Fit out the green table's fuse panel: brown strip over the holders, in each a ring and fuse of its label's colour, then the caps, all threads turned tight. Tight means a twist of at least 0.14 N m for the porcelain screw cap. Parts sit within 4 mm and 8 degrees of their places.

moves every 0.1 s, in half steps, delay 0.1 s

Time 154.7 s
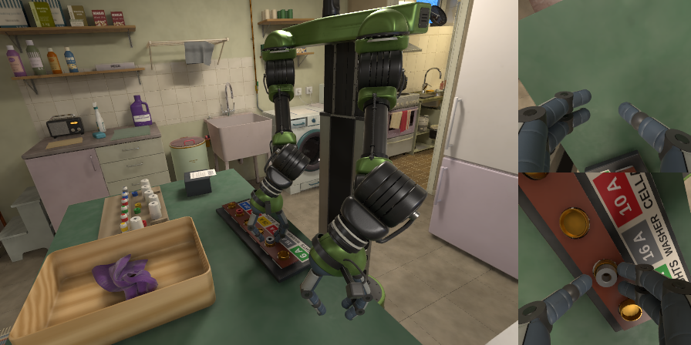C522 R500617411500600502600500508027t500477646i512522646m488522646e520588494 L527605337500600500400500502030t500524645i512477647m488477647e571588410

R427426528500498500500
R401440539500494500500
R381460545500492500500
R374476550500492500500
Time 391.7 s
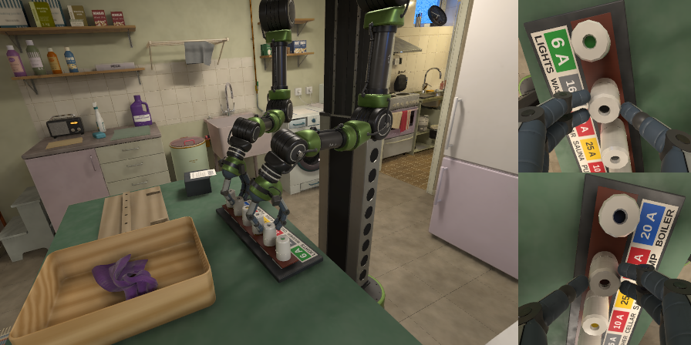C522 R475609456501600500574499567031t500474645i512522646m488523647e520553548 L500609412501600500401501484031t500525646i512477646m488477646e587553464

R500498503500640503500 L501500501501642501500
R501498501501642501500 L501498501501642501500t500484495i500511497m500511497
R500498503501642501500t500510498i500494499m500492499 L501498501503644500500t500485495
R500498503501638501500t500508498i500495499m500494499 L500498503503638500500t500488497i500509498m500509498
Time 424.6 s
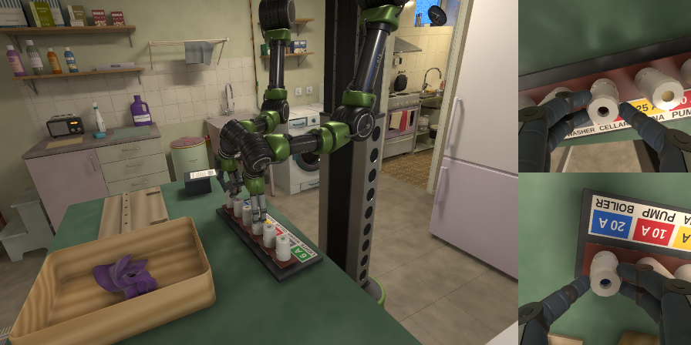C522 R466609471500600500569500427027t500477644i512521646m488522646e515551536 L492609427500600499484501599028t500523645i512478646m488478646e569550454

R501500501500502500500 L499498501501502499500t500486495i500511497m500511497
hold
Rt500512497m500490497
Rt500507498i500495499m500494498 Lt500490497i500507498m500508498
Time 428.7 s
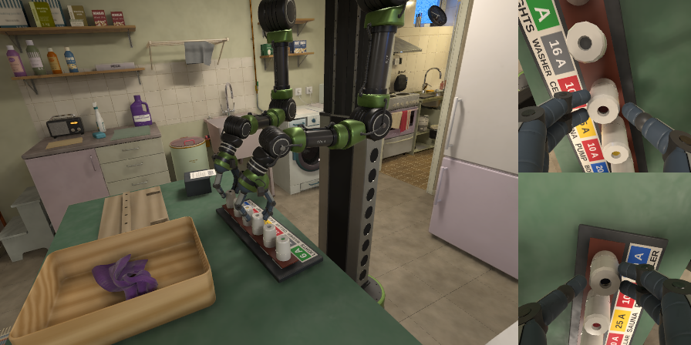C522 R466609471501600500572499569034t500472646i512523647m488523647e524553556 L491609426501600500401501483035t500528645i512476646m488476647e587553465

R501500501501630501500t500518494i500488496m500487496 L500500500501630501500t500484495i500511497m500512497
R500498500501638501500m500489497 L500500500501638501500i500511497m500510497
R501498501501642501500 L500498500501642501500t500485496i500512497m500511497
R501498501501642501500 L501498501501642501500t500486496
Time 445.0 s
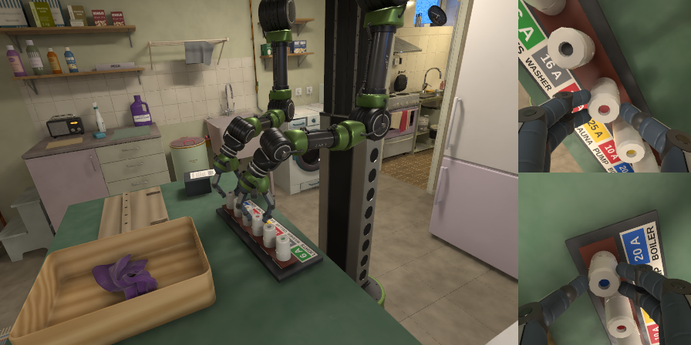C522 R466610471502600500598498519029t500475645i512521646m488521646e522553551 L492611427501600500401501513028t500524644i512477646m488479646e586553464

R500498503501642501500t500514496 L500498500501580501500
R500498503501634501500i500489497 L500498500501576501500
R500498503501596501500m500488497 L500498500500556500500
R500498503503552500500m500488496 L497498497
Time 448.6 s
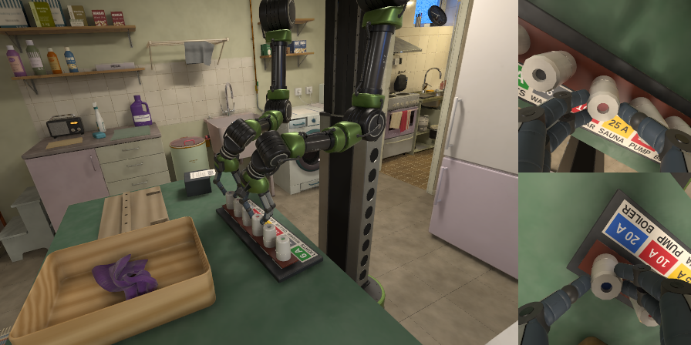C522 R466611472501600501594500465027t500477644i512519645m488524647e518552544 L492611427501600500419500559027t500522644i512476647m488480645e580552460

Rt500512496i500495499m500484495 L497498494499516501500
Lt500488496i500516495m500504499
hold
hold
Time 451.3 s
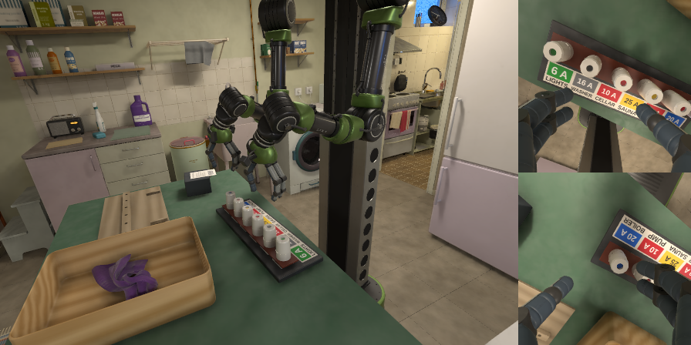C522 R463586479501600500590500457069t500456646i512543647m488543647e518553545 L499586421500600500425500566069t500544646i512458647m488458647e580552458

done
